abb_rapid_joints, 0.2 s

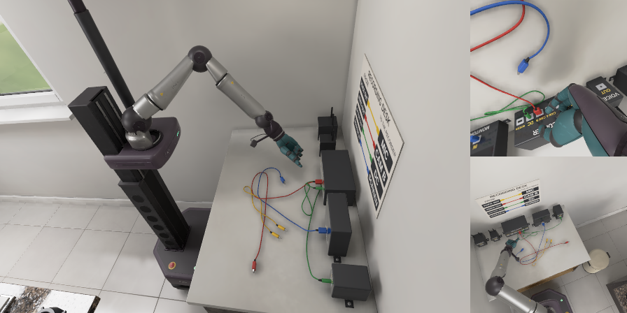R joints -35 65 -32 85 -28 6 -58, 692 19 107, 62 -73 -30, 18 50 -84, 14, tips 15 26 124, 15 66 126, 6 44 74, -10 40 66, -21 39 59. Torso joints 807. Base. Camera 694 -759 911, -24 70 -68, 97 16 -18
MoveAbsJ [-34.8,65.5,-32.1,84.6,-28.2,6.1,-58.2], vmax, fine, tool0;
g_MoveTo 13.7;
Set_thumb [14.7,26.4,124.2];
Set_index [15.1,66.3,125.6];
Set_middle [6.3,44.0,74.2];
Set_ring [-9.6,40.1,65.9];
Set_little [-21.0,39.5,59.4];
Set_torso [807.2];
Set_base [0.0,0.0,0.0];

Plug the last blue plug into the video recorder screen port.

MoveAbsJ [-32.3,60.8,-30.0,89.6,-24.5,-1.6,-54.6], vmax, fine, tool0;
g_MoveTo 13.8;
Set_thumb [14.6,26.4,124.1];
Set_index [15.0,66.7,125.7];
Set_middle [6.2,43.9,74.2];
Set_ring [-9.7,40.3,65.5];
Set_little [-21.6,39.4,58.8];
Set_base [0.1,0.0,0.0];
